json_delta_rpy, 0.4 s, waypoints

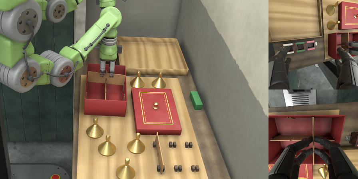R 360 156 878, 0 1 -100, 2 100 1, 0, tips 19 -5 145, 18 7 145, -18 6 145, -18 -6 145. L 378 397 958, 14 -28 -95, -12 -96 27, 126, tips 18 74 147, 18 -74 147, -18 -74 147, -18 74 147. Base. Camera 262 -1077 1762, 14 78 -61, 99 -9 11

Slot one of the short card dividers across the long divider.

{"right": {"position": {"x": -0.9, "y": -1.0, "z": 3.2}, "rotation": {"roll": 1.2, "pitch": -0.4, "yaw": -0.5}, "thumb": {"thumb_x": -0.1, "thumb_y": 25.0, "thumb_z": -16.7}, "index": {"index_x": 0.0, "index_y": -36.2, "index_z": -26.0}, "middle": {"middle_x": 0.0, "middle_y": -36.0, "middle_z": -25.8}, "ring": {"ring_x": 0.0, "ring_y": 34.2, "ring_z": -23.2}}, "left": {"position": {"x": -0.6, "y": -0.2, "z": 0.3}, "rotation": {"roll": 0.2, "pitch": -0.2, "yaw": -0.8}}}
